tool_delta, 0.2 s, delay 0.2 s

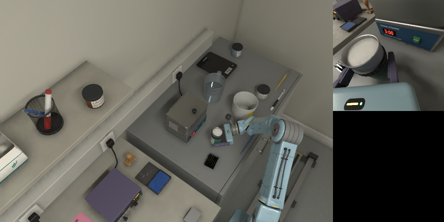R 248 1274 814, -97 26 -4, -4 0 100, 72. Camera 2176, 0 80 60, 100 0 0

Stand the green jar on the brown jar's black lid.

R500500500500500500475
